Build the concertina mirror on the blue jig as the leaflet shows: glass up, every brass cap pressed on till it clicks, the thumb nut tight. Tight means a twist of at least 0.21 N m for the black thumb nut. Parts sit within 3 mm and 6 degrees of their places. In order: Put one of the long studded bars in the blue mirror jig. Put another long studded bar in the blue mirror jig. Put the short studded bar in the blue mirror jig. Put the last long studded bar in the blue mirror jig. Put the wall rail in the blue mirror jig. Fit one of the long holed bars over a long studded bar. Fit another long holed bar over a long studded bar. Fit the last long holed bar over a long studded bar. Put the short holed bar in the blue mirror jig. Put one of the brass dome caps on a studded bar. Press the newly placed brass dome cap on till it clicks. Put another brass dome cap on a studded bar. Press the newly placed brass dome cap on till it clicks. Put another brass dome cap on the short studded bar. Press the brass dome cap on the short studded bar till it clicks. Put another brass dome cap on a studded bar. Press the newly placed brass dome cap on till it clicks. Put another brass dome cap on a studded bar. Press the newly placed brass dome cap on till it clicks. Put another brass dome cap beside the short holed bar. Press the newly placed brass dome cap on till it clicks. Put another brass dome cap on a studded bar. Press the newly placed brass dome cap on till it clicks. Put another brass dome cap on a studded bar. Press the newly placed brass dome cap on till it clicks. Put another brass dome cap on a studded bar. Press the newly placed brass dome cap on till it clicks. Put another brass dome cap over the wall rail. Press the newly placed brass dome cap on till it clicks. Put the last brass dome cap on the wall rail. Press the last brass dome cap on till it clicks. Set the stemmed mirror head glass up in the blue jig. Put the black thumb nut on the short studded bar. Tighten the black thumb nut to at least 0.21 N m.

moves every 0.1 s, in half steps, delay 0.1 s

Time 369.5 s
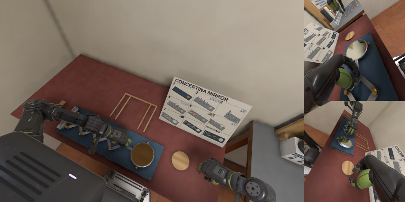C557 R567670266500600500429500570010t515529625i515564625m507543574r490540566l479539559e574609180 L471698306500600500401500512022t515472624i524436625m506434625r490460563l479461557e374653332

L498498499500548500500l500500498
L498498499500574500500r500500497l500500498
L498498499500588500500t500489497r500500497l500500498
L498498499500594500500
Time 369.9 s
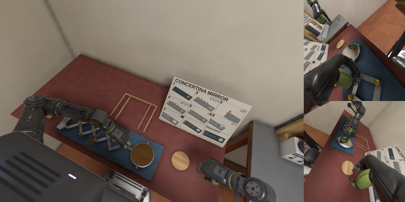C557 R567670266500600500429500570010t515529625i515564625m507543574r490540566l479539559e574609180 L470698306499600500414499551021t516472624i524436625m506435625r490460560l479460555e377649335

L498498499500596500500r500499497l500499498
L498498499500596500500
L499498497500596500500
L499498497500594500500t499488497r499499499l500499498
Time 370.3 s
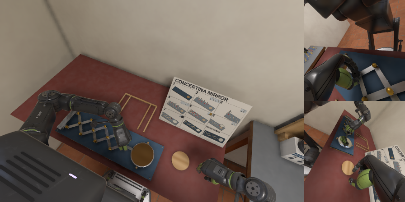C557 R567670266500600500428500570010t515529625i515564625m507543574r490540566l479539559e574609180 L471698307500600500467500594021t516472624i524436625m506435625r490459557l479459552e390647341

L499498497500594500500
L497498497500596500500
L497498497502596501500t498488497m501504499r500498499
L499498497502596501500
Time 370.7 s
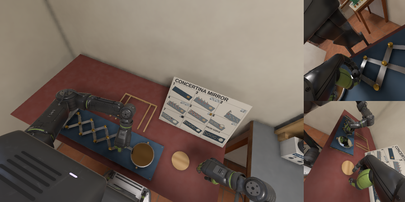C557 R567670266500600500428500570010t515529625i515564625m507543574r490540566l479539559e574609180 L471698307501600499535500593021t516472624i524436625m506435625r490458556l478458551e408647344

L497498497502596501500
L497498497502594501500
L497498497502594501500
L497498497502596501500
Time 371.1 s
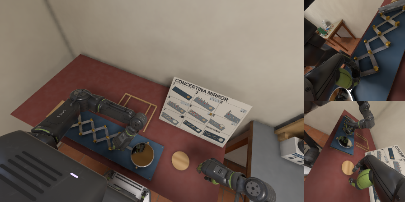C557 R567670266500600500429500570010t515529625i515564625m507543574r490540566l479539559e574609179 L471698307500600499587500549022t516472624i524436625m507435625r490457556l478458551e424646343

L497498497502596501500
L497498497502596501500
L497498497500592500500
L497498497500578500500
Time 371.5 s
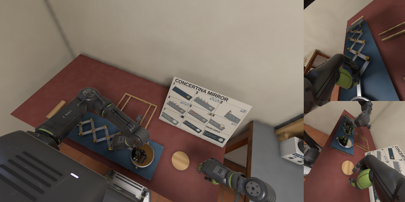C557 R567670266500600500429500570010t515529625i515564625m507543574r490540566l479539559e574609179 L471698307500600499598500481022t516472624i524436625m507435625r490457556l478458551e435641341

L497498497503560499500t498492498i499504499m500503499
L497498497503532499500t500498500i500501500m500501500
Lt500502500i500499500m500499500
L496498499t500504500i500497500m500497500
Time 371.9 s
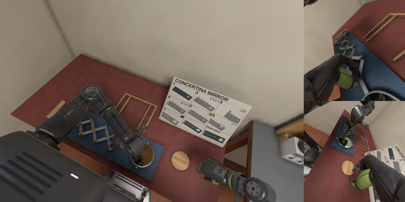C557 R567670266500600500428500570010t515529625i515564625m507543574r490540566l479539559e574609179 L471698307500600500586500448023t516473625i524435625m507434626r490457556l478458551e439636341

Lt499507500i500493500m500493500r500501501l500500501
Lt499510500i500489500m500491500r500502504l500501503
Lt499507500i500492500r500501503l501503504
Lt500503500r500502506l501502505
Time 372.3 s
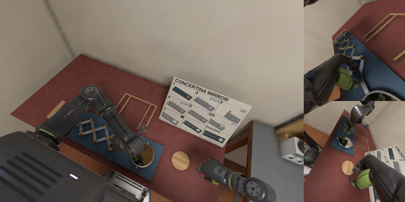C557 R567670266500600500428500570010t515529625i515564625m507543574r490540566l479539559e574609180 L471698306500600500586500448039t515481625i524427625m507426626r490458558l478459552e439636341

Lr500500504l500501503
Lt500499500r500501503l500500502
L498498499500496500500r500500502l500500502
L498498499500484500500r500500502l501501502
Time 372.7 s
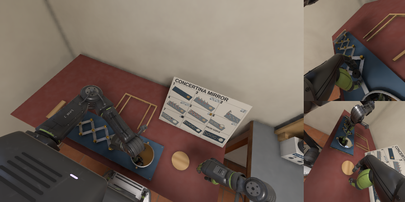C557 R567670266500600500428500570010t515529625i515564625m507543574r490540566l479539559e574609180 L471698307500600500586500449043t515482625i524424625m507424626r490459562l478461556e439636341

L498498499500464500500r500500502l501500502
L498500499499436497500r500500502l501500502
L498498499499416497500
L496498501500408500500l500500501
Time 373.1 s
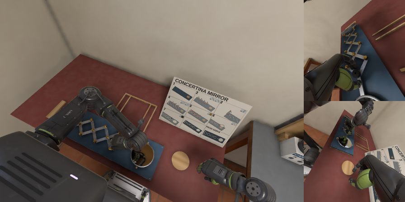C557 R567670266500600500429500570010t515529625i515564625m507543574r490540566l479539559e574609180 L471698306501600500598499481042t515482625i524424625m507424626r490459565l479461559e437638341

L497498501500406500500r500501501
L498500499498406499500
L497498497498406499500
L496498499501406498500
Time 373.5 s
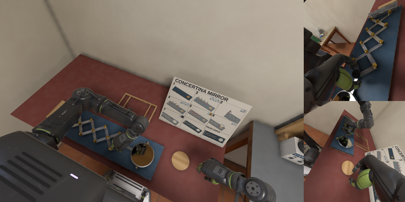C557 R567670266500600500428500570010t515529625i515564625m507543574r490540566l479539559e574609180 L471698307500600500587500549042t515482625i524424625m507424626r490460566l479461559e428643343

L498498499501406498500
L498498499500406500500
L496500499500406500500
L496500499500406500500
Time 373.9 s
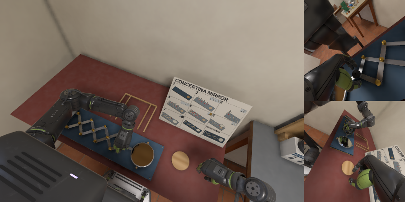C557 R567670266500600500429500570010t515529625i515564625m507543574r490540566l479539559e574609180 L471698306500600501534500594042t515482625i524424625m507424626r490460566l479461559e413647344

L497498501501406498500
L497498501501406498500
L496498499501408498500
L496498499499408497500
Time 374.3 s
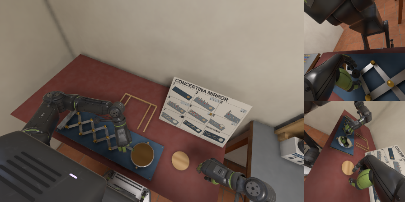C557 R567670266500600500429500570010t515529625i515564625m507543574r490540566l479539559e574609179 L471698307499600501465499594042t515482625i524424625m507424626r490460566l479461559e394649341

L498498499499406497500
L498500499500406500500
L497500497500408500500
L497498497499422497500
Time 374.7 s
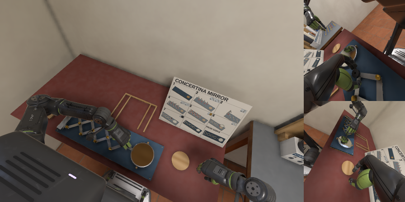C557 R567670266500600500429500570010t515529625i515564625m507543574r490540566l479539559e574609180 L471698307499600501413499550042t515482625i524424625m507424626r490460566l479461559e379650336

L499496497499442497500
L498498499500462500500
L498500499500478500500
L498500499502488501500
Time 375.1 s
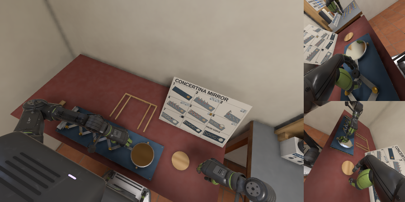C557 R567670266500600500429500570010t515529625i515564625m507543574r490540566l479539559e574609180 L471698306500600500401500513042t515482625i524424625m507424626r490460566l479461559e374653332

hold
L498498499500500500500
hold
hold
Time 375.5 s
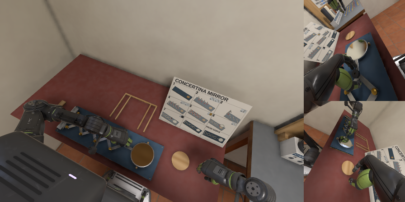C557 R567670266500600500428500570010t515529625i515564625m507543574r490540566l479539559e574609180 L471698306499600500401499510042t515482625i524424625m507424626r490460566l479461559e374654332

Lt500497500i500503500m499503500
Lt500496499i500502500m499503499r500500499
L497500501t500498500i500502500m500503500r500499500
Lt500497500i500501500m500502500
L498500499t500499500i500502500m500502500
